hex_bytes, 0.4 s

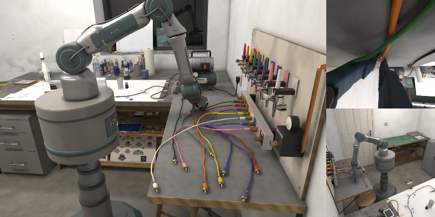R 178 494 1227, 27 60 75, -84 -23 49, 12. Base. Camera 1363, -2 38 92, 100 4 0

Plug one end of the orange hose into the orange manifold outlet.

6F07EB73983A8027D4B32800800800
